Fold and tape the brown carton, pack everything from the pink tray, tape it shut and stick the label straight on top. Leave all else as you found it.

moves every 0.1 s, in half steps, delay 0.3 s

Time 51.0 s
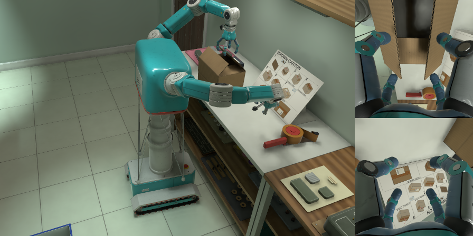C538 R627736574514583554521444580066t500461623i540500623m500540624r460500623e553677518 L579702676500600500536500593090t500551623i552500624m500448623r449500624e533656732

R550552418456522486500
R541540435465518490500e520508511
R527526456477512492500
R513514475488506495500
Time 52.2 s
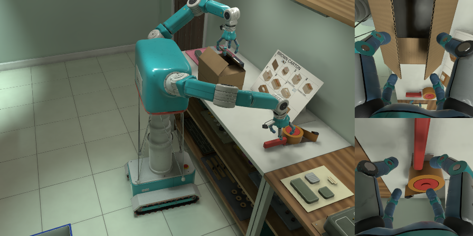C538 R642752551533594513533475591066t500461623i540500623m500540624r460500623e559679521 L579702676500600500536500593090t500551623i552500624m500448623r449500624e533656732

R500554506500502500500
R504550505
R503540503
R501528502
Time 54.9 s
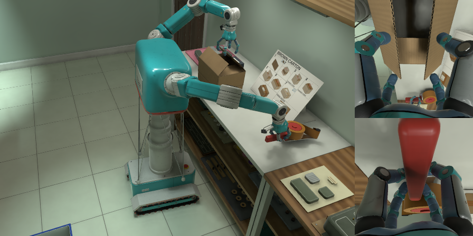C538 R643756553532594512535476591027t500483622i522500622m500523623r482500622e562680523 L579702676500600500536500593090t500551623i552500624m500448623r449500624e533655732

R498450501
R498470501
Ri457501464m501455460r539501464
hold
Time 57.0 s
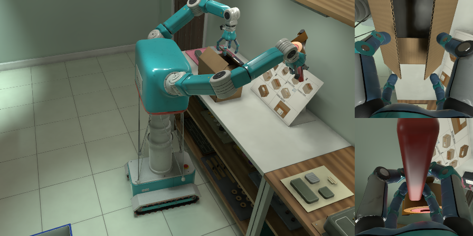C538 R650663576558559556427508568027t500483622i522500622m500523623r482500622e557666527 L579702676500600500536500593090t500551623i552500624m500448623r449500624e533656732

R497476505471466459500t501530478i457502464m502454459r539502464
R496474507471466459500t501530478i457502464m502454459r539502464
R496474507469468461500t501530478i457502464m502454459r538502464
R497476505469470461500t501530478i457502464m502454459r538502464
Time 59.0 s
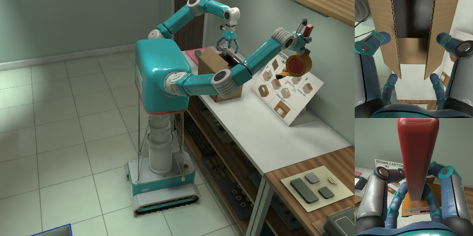C538 R649646585566536565524572435027t500483622i522500622m500523623r482500622e558668527 L579702676500600500536500593090t500551623i552500624m500448623r449500624e533655732

R496494499500500500500t501529480i457503465m503454459r538503466
Rt501529480i457503464m503454459r538503466
Rt501529480i457503464m503454459r538503466 L497498497498502501500
Rt501529480i457503464m503454459r538503466 L497498490496504499500
R496494499499500498500t501529480i457503464m503454459r538503466 L498498480489508499500e500500500
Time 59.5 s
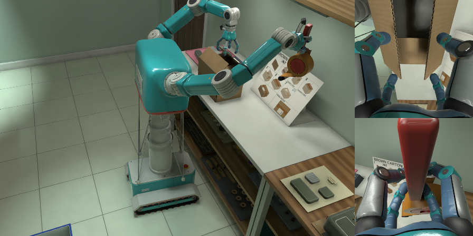C538 R649646585566536565525572435027t500483622i522500622m500523623r482500622e558668527 L579702676500600500536500593090t500551623i552500624m500448623r449500624e533655732

Rt501529480i457503464m503454459r538503466 L497498470483514499500e500500500
Rt501528480i457503464m503454458r538503466 L499498461479520498500e502502499
Rt501528480i457503464m503454458r538503466 L498498451474522497500e504504499
Rt501528480i457503464m503454458r538503466 L499494440467526495500e504504499
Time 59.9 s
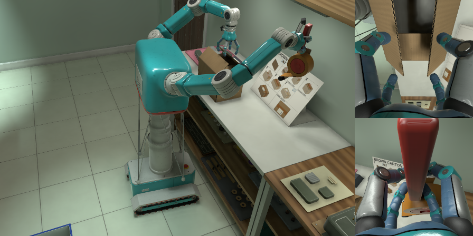C538 R649646585567536565525571435027t500483622i522500622m500523623r482500622e558668526 L579702671500600490543509590090t500551623i552500624m500448623r449500624e533656732

Rt501528480i457503464m503454458r538503466 L498490432462528493500e504506499
Rt501528480i457503464m503454458r538503466 L499484427457530490500e506508500
Rt501528480i457503464m503454458r538503466 L501476420452530487500e506508500
Rt501528480i457503464m503454458r538503466 L504466417449528482500e506508500
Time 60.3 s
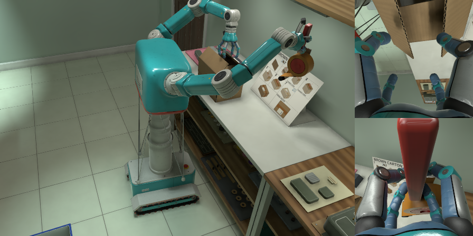C538 R649646585567536565525572435027t500483622i522500622m500523623r482500622e558668526 L579702659499595469558525577090t500551623i552500624m500448623r449500624e534657731

Rt501528480i457503464m503454458r538503466 L509456418447524476500e506510500
Rt501528481i457503464m503454458r538504466 L514446421446520473500e508510500
Rt501528481i457503464m503454458r538504466 L522438427445514469500e508510500
Rt501528481i457503464m503454458r538504466 L530430434443506465500e508512500
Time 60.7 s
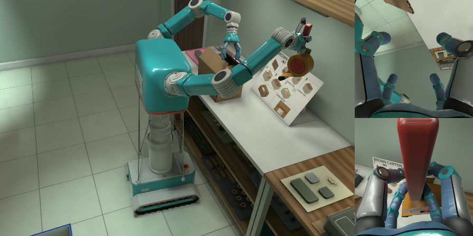C538 R649646585567536565525572435027t500483622i522500622m500523623r482500622e558668527 L581695640500577436577541550090t500551623i552500624m500448623r449500624e535658731

Rt501528481i457503464m503454458r538504466 L540424444445496462500e508514500
Rt501528481i457503464m503454458r537504466 L550418458446486460500e508512498
Rt501528481i457504464m503454458r537504466 L561414473450476461500e510512497
Rt501528481i457504464m503454458r537504466 L570414491456466465500e511514497
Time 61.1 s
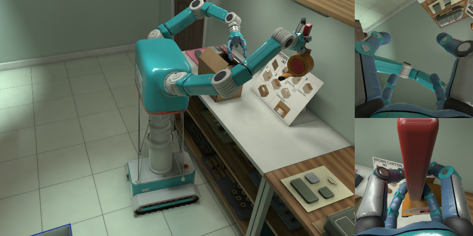C538 R649646585567536565525572435027t500483622i522500622m500523623r482500622e558668526 L588679625512543411589536529090t500551623i552500624m500448623r449500624e537661730

Rt501528481i457504464m503454458r537504467 L580418509460458470500e511516495
Rt501528481i457504464m503454458r537504467 L585432526467450474500
Rt501528481i457504464m503454458r537504467 L589448544476442482500e511518495
Rt501528481i457504464m504454458r537504467 L587462559481438493500e512516492
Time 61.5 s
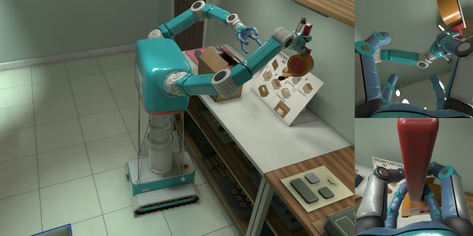C538 R649646585567536565525572435027t500483622i522500622m500523623r482500622e558668526 L604660622540505409588524540090t500551623i552500624m500448623r449500624e539663729

Rt501528481i457504464m504454458r537504467 L583484569489438503500e512516490
Rt501527481i457504464m504454458r537504467 L574502574494438514500e513520488
Rt501527482i457504465m504454458r537504467 L565520576497442524500e513522488
Rt501527482i457504464m504454458r537504467 L552538576502448533500e512518486
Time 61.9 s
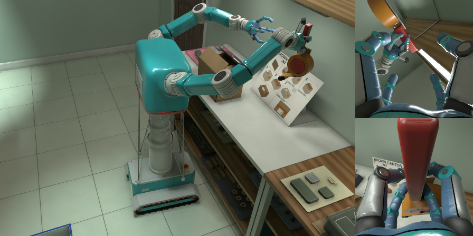C538 R649646585567536565525572435027t500483622i522500622m500523623r482500622e558668526 L627653637580491440560528575090t500551623i552500624m500448623r449500624e541666727

Rt501527482i457504464m504454458r537504467 L536552571504454543500e512520486
Rt501527482i457504464m504454458r537504467 L518564559507464550500e512522484
Rt501527482i457504464m504454458r537504467 L504574547508478554500e512522486
Rt501527482i457504464m504454458r537504467 L490574530509492556500e512524486
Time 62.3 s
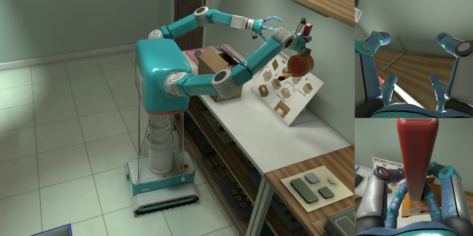C538 R649646585567536565525572435027t500483622i522500622m500523623r482500622e558668526 L638664653595517473519537591090t500551623i552500624m500448623r449500624e544671724

R496494501t501527482i457504464m504454457r537504467 L481566514504504555500e512524484
Rt501527482i457504464m504454457r537504467 L475558499500512550500e510524484
Rt501527482i457504464m504454457r537504467 L472548492498518542500e509522487
Rt501527482i457504464m504454457r537504467 L469536486495524537500e507520489
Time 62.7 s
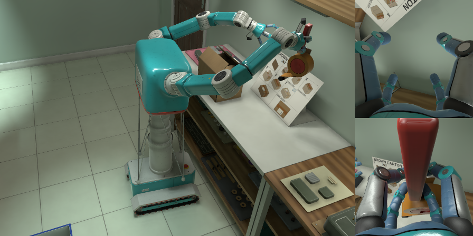C538 R649646585567536565525572435027t500483622i522500622m500523623r482500622e558668526 L636681659580556478501536593090t500551623i552500624m500448623r449500624e547676721

Rt501527482i457504464m504454457r537504467 L471528486493524531500
Rt501527482i457504464m504454457r537504467 L473520485493522525500
Rt501527482i457504464m504454457r537504467 L475514487491520519500
Rt501527482i457504464m504454457r537505467 L478510490492518515500
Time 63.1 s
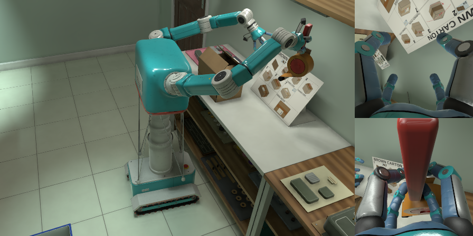C538 R649646585567536565525572435027t500483622i522500622m500523623r482500622e558668527 L630689656558573464507540591090t500551623i552500624m500448623r449500624e548680718

Rt501527482i457504464m504454457r537505467 L484506494495512510500
Rt501527482i457504464m504454457r537505467 L490500495497506505500
Rt501527482i457504464m504454457r537505467
Rt501527482i457504464m504454457r537505467
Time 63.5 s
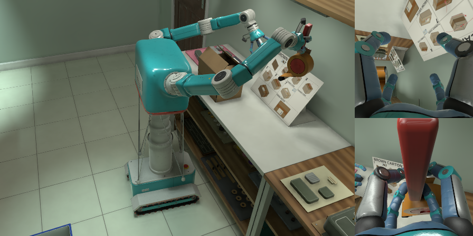C538 R649646585567536565525572435027t500483622i522500622m500523623r482500622e558668527 L626692654546576454513545588090t500551623i552500624m500448623r449500624e549683718

Rt501527483i457504464m504454457r537505468
Rt501526483i457504464m504454457r537505468
Rt501527483i457504464m504454457r537505468
Rt501527482i457504464m504454457r537505468
Rt501527482i457504464m504454457r537505468
Rt501527482i457505464m504454457r537505468 L496496501
Rt501526483i457505464m504454457r537505468
Rt501526483i457505464m504454457r536505468 L496496499
Rt501526483i457505464m504454457r536505468
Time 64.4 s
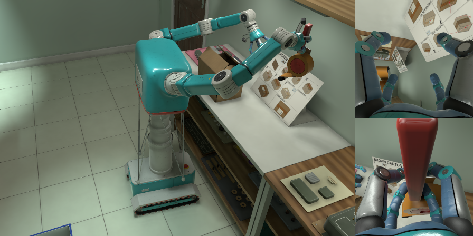C538 R649646585567536565525572435027t500482622i522500622m500523623r482500622e558668527 L626692654545576454513546588090t500551623i552500624m500448623r449500624e549683718

Rt501526483i457505464m504454457r536505468
Rt501526483i457505464m504454457r536505468 B500500499
Rt502526483i457505464m504455457r536505468 B498500494
Rt502526483i457505465m504455457r536505469 B496500487
Rt502526483i457505465m504455457r536505469 B495500480
R493494496t502526483i457505465m504455457r536505469 B493499473
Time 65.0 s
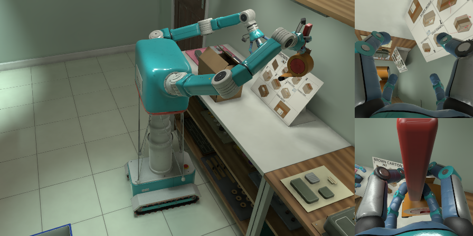C538 R649646585567536565525572435027t500482622i522500622m500523623r481500622e557668526 L625692653545576454513546588090t500551623i552500624m500448623r449500624e549683717

Rt502526483i457505465m504455457r536505469 B491498466
R495494497t502526483i457505464m504455457r536505469 L498496499 B489497459
Rt502526483i457505464m504455457r536505469 L497496497500502500500 B487496452
R495494497t502526484i457505465m504455457r536505469 B486494446
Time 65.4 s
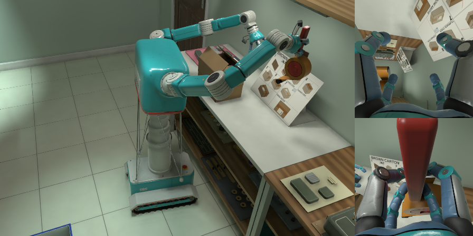C538 R640647572572536559520572433027t500482622i522500622m500523623r481500622e544668521 L622692642541576450520546587090t500551623i552500624m500448623r449500624e552683712

Rt502526484i457505465m505455457r536505469 B485493437
Rt502526484i457505465m505455457r536505469 B483492427
R498496499t502526483i457505464m505455457r536505469 L498498499 B482491417
Rt502526483i458505464m505455457r536505469 B481489406
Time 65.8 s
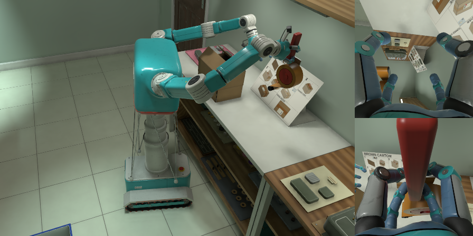C538 R623646552579536550511572431027t500482623i522500622m500523623r481500622e522668514 L615692624534576445532546583090t500551623i552500624m500448623r449500624e554683702

R495494497t502526483i458505465m505455457r536506469 L497496497 B480488399
R495494497t502526483i458505465m505455457r536506469 B481486396
Rt502526483i458505465m505455457r536506469 B481484393
Rt502526483i458505464m505455456r536506469 B481482390
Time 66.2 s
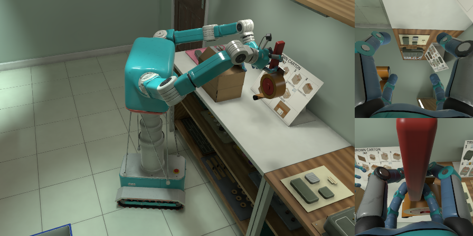C538 R599646530586536536499572430027t500482623i522500622m500523623r481500622e488668509 L602692602524577440545546577090t500551623i552500624m500448623r449500624e555683688

R496496501t502526483i458505464m505455456r536506469 B481480390
Rt502526484i458505465m505455457r536506470 L498496501 B480477390
Rt502526484i458505465m505455457r536506470 B480475391
Rt502526484i458505465m505455457r536506470 B481473390
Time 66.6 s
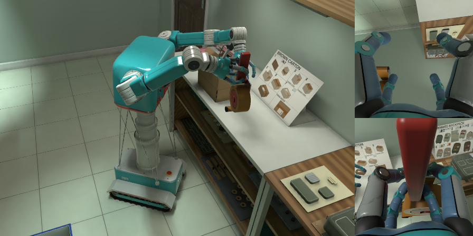C538 R554646503593536512481572433027t500482623i522500622m500523623r481500622e447668511 L577692572507577436564546562090t500551623i552500624m500448623r449500624e555683669

Rt502526484i458505465m505455457r536506470 B481470391
Rt502526484i458505465m505455457r536506470 B480468394
Rt502526484i458505465m505455457r536506470 B481465398
Rt502526484i458505465m505455457r536506470 B481463401
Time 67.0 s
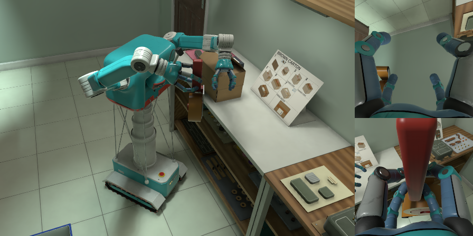C538 R516646491593536492467572438027t500482623i522500622m500523623r481500622e408668524 L553692553494577436576546547090t500551623i552500624m500448623r449500624e551682650

Rt502526484i458505465m505455457r536506470 B482461404
Rt502526484i458505465m505455457r536506470 B483459409
R501494502t502526484i458505465m505455457r536506470 B484457414
Rt502526484i458505465m505455457r536506470 B485454419
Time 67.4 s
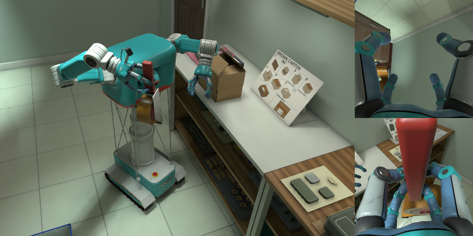C538 R471646486588536470453572448027t500482623i522500622m500523623r481500622e378668541 L522692538479577439585546528090t500551623i552500624m500448623r449500624e544683635

Rt502526484i458505465m505455457r536506470 B486453425
Rt502526484i458505465m505455457r536506470 B487451431
R501496502t502526484i458505465m505455457r536506470 L501498502 B488449438
Rt502526484i458505465m505455457r536506470 B490448448
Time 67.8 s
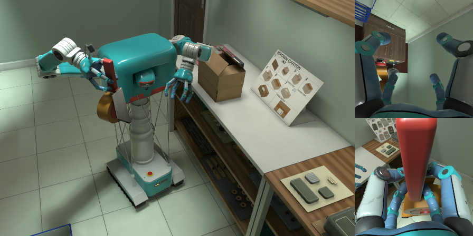C538 R442646489582536456445572456027t500482623i522500622m500523623r481500622e359668558 L500692532469577443588546514090t500551623i552500624m500448623r449500624e538682624

Rt502526484i458505465m505455457r536506470 L502498501 B492446460
R499494502t502526484i458505465m505455457r535506470 B494444475
R502496501t502526484i458506465m505455457r535506470 B495442498
Rt502526484i457505464m505455457r535506470 L508498500500498500500 B491441510
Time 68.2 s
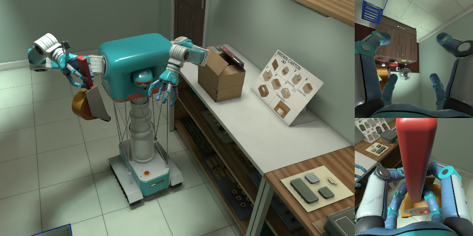C538 R422646493577536447441571463027t500482623i522500622m500523623r481500622e346668572 L485692528463576447589546503090t500551623i552500624m500448623r449500624e532683614

R509494503t502526484i457505464m505455457r535506470 B481441504
Rt502526484i458506465m505455457r535506470 B471445479
R479488513t502526484i458506465m505455457r535506470 B464447474
Rt502526484i458506465m505455457r535506471 L495494506 B456447475
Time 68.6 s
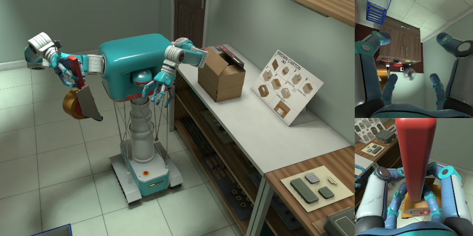C538 R427647493578537449441571462027t500482623i522500622m500523623r481500622e349668570 L488693530464577447589546506090t500551623i552500624m500448623r449500624e533683620

Rt502526484i458506465m505455457r535506471 B449448475
Rt502526484i458506465m505455457r535506471 B443450475
Rt502525484i458506465m505455457r535506471 B436451475
Rt502525484i458506465m505455457r535506471 B432452476
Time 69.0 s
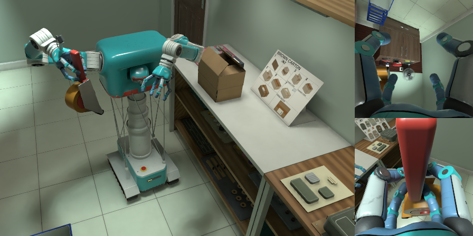C538 R417647509578536449441571462027t500482623i522500622m500523623r481500622e340668585 L479692546464577447589546506090t500551623i552500624m500448623r449500624e524683634

Rt502525484i458506465m505455457r535506471 B429453476
Rt502525484i458506465m505455457r535506471 B427455476
Rt502525484i458506465m505455457r535506471 B426456476
Rt502525484i458506465m505455457r535507471 B427457477
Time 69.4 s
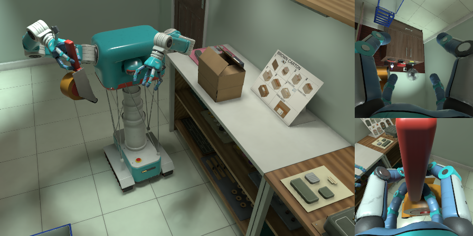C538 R405646530578536449442572462027t500482623i522500622m500523623r481500622e327668609 L467692567464577446589545506090t500551623i552500624m500448623r449500624e511683658

Rt502525484i458506465m505455457r535507471 B431458477
Rt502525484i458506465m505455457r535507471 B434459477
Rt502525484i458506465m505455457r535507471 B439460477
Rt502525484i458506465m505455457r535507471 B445461477
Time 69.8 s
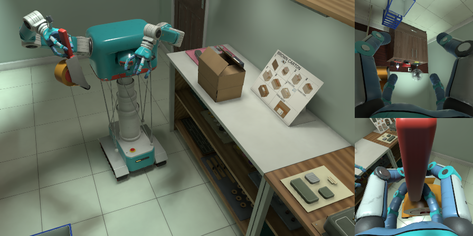C538 R390646556578536449442572462027t500482623i522500622m500523623r481500622e312668635 L452692593464577446589545506090t500551623i552500624m500448623r449500624e497683684

Rt502525484i458506465m505455457r535507471 B453462477
Rt502525484i458506465m505455457r535507471 B461462477
R502498499t502525484i458506465m505455456r535507471 B470462477
Rt502525484i458506465m505455456r535507471 B479463477
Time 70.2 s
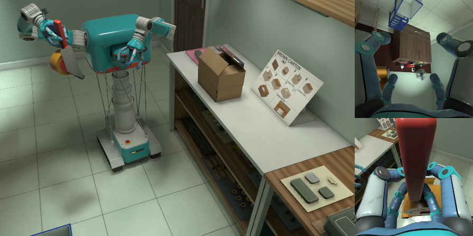C538 R379646577578536449442572462027t500482623i522500622m500523623r481500622e302668654 L441692614465577446589545506090t500551623i552500624m500448623r449500624e486683703

Rt502525484i458506465m506455456r535507471 B488463478
Rt502525484i458506465m506455456r535507471 B495463481
Rt502525484i458506465m506455456r535507471 B500462495
R498496501t502525484i458506465m506455456r535507471 L499496502 B504461522
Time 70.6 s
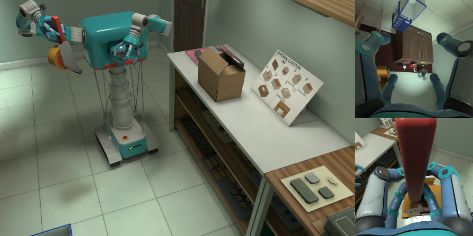C538 R373646586577536448441571462027t500482623i522500622m500523623r481500622e297668662 L435692622464576447589545505090t500551623i552500624m500448623r449500624e482683710

R509496502t502525484i458506464m506455456r535507471 B506460547
Rt502525484i458506465m506455456r535507471 L509498502 B507461563
R504494505t502525484i458506465m506455456r535507471 B509463572
R499494502t502525484i458506465m506455456r535507471 L499496504 B511465579
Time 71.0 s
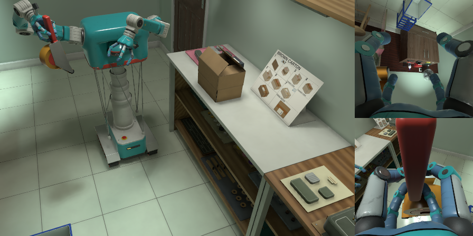C538 R367646584576536445440572464027t500482623i522500622m500523623r481500622e296668662 L431692619462577448589545502090t500551623i552500624m500448623r449500624e482683706

R504496499500498500500t502525484i458506465m506455456r535507471 L502498501 B512467587
Rt502525484i458506465m506455456r535507471 B514470594
Rt502525484i458506465m506455456r535507471 B515473598
R501496502t502525484i458506465m506455456r535507471 L501498502 B516476601
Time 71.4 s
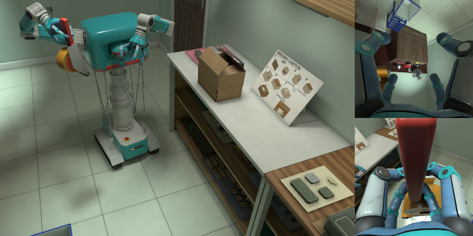C538 R394646578583536457446572456027t500482623i522500622m500523623r481500622e314668643 L452692621470577443588545514090t500551623i552500624m500448623r449500624e491683714

Rt502525484i458506465m506455456r535507471 B517479605
Rt502525484i458506465m506455456r535507471 B517483608
Rt502525484i458506465m506455456r535507471 B517486608
R497494503t502525484i458506465m506455456r535507471 B518490607
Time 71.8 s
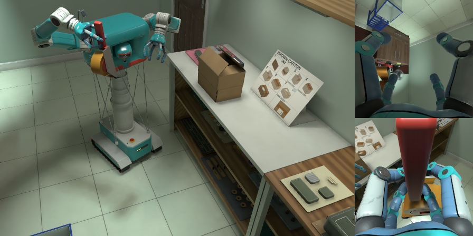C538 R441646574591536478458572444027t500482623i522500622m500523623r481500622e343668620 L486692630484577438582545535090t500551623i552500624m500448623r449500624e501683728

Rt502525484i458506465m506455456r534507471 L499496502 B519494605
Rt502525484i458506465m506455456r534507471 B519497601
Rt502525484i458506465m506455456r534507471 B519501594
Rt502525484i458506465m506455456r534507472 B519504584
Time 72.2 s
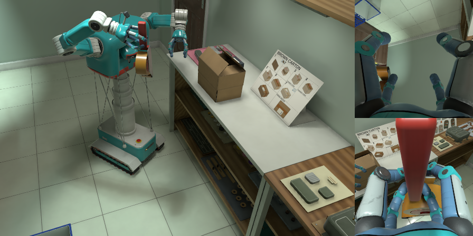C538 R488646583593536502474572435027t500482623i522500622m500523623r481500622e382668602 L518692648501577436570545555090t500551623i552500624m500448623r449500624e507683747

R497494503t502525484i458506465m506455456r534507472 B519507570
Rt502525484i458506465m506455456r534507472 B518510557
R494496500t502525484i458506465m506455456r534507472 B516513544
Rt502525484i458506465m506455456r534507472 B514515530
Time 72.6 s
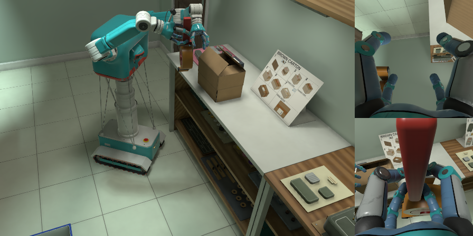C538 R528646601590536524489572431027t500482623i522500622m500523623r481500622e425668595 L542692672516577438556545570090t500551623i552500624m500448623r449500624e508683768

Rt502525484i458506465m506455456r534507472 L495496497 B512517517
R495494497t502525484i458506465m506455456r534507472 B509519508
R493494498498502501500t502525484i458506465m506455456r534507472 B505520500
Rt502525484i458506465m506455456r534508472 B502521495
